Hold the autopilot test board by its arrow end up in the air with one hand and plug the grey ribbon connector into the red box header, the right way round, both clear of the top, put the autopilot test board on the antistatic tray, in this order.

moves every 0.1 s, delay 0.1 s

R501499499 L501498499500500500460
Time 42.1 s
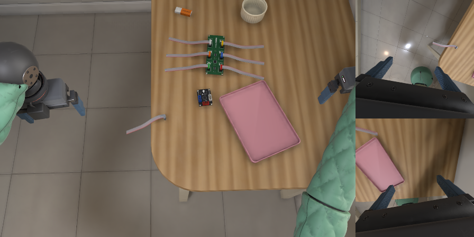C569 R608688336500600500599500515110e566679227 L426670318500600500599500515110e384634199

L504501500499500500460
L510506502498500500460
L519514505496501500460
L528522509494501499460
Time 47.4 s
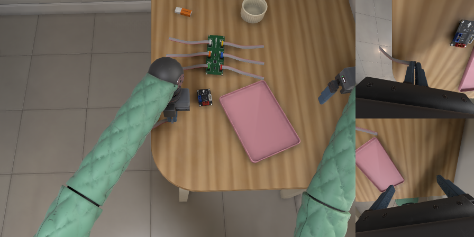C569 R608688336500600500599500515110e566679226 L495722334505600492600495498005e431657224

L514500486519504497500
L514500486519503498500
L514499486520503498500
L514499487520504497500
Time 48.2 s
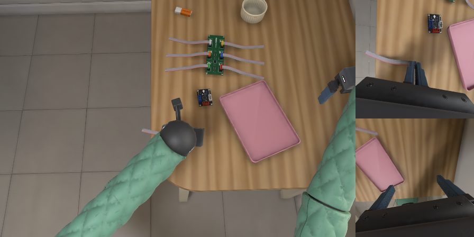C569 R608688336500600500599500515110e566679226 L506722323514588545598493484005e416669200

L515497486520504497500
L514497485519503498500
L514497485519503498500
L514497485520504498500
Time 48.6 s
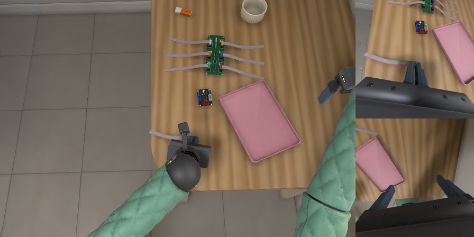C569 R608688336500600500599500515110e566679227 L511721317519573566597495477005e415676187

L514499486520504498500
L514500486518503498500
L512504488515502498500e513519475
L508510492510501499500e513514484
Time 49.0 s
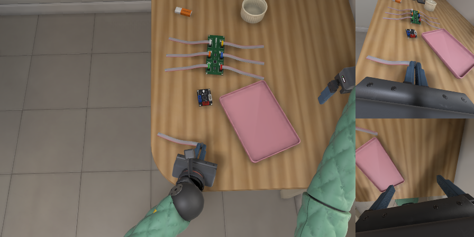C569 R608688336500600500599500515110e566679227 L517721312525552581596499471005e418684173

L503514496e511510491
L502513498502500500500e509506497
L502507499e506503502
L501503499e504501504
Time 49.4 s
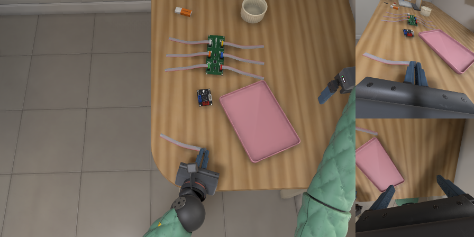C569 R608688336500600500599500515110e566679227 L518726310526546585596500471005e421688169

Le502500505
hold
hold
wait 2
L502497499
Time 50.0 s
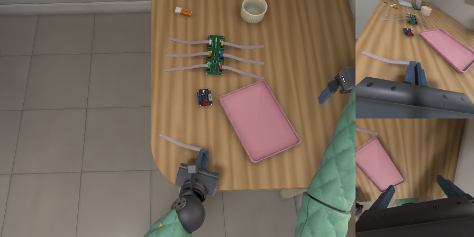C569 R608688336500600500599500515110e566679227 L518727310526546585596500471005e421688169

hold
hold
hold
L501500499
L501502499
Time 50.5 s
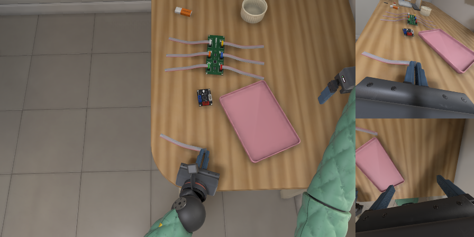C569 R608688336500600500599500515110e566679227 L518726310526546585596500471005e421688169

L501504499
L501504499
L501503499
hold
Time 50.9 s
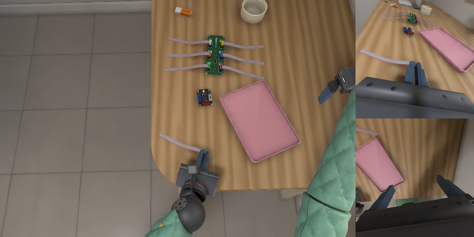C569 R608688336500600500599500515110e566679227 L518728310526546585596500471005e422688169

hold
hold
L501499499
L501499499499500500511
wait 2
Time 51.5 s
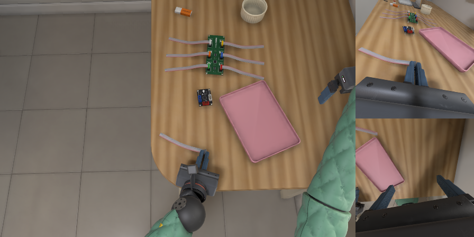C569 R608688336500600500599500515110e566679227 L518729310526547584596500471013e421688169

L501500499
R501499499500500500460 L501498499
R500500502502498501460 L500494497
R500502506504496501460 L500488495
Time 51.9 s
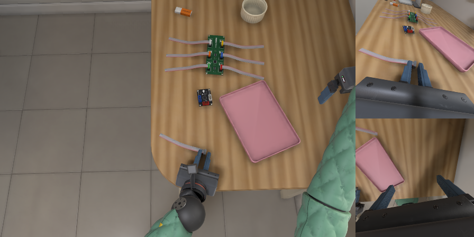C569 R608688337500600501599500516109e566679227 L518728310526547584596500471016e421688169

R499505512507492501460 L499481492
R497507516510489502460 L498476493499500500540
R496507518512487503460 L498480504495499501540
R495507519513486503468 L498489517490497501540
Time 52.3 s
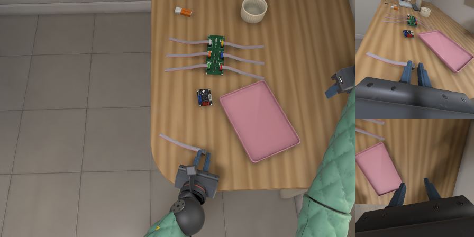C569 R606691343496599513595500530028e567681225 L517721309525550583596499471017e417685171

R494506520513486502500 L499497531486495502540
R493506520513486502500 L500502538483494502529e514481558
R491504519513486503500 L501503540481494502500
R490503517513486503500 L500502537481494502500
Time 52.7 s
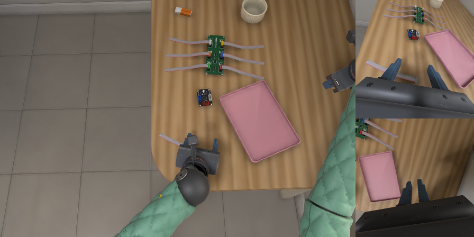C569 R603694352489595529587495548016e569683223 L516722323518568571598496480068e421678191

R489501515513486503500 L501500534480494502500
R489500513513486503500 L501498531481494502500
R488499512513486503500e504501500 L502495531481494502500
R488499512512486503500 L502495530481494502500
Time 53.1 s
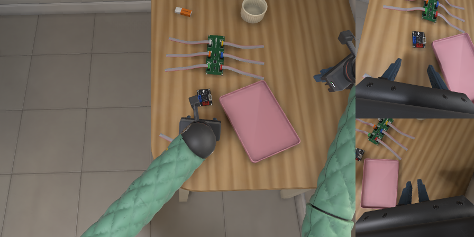C569 R598695358478588542576488564016e571685221 L516722338510585551599494490068e432671210

R487499511512486503500 L503492529481493502500
R486498510513486502500 L503490528481493502500
R485497508513486503500 L504488527481494502500
R485496506513486503500 L504486526481494502500
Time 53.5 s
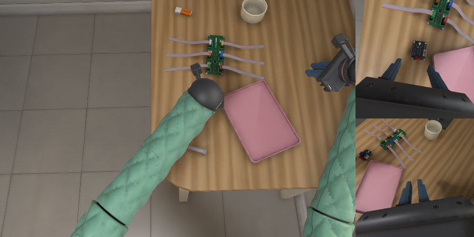C569 R592695363466579551563479575016e573687219 L518719350504596527600495500068e447662228

R485495505513486503500 L505484524482494502500
R484495503513487503500 L505485521484494502500
R484495501512487503500e504501502 L504494516487495502500
R485496500511487502500e504500503 L503505510491497501500
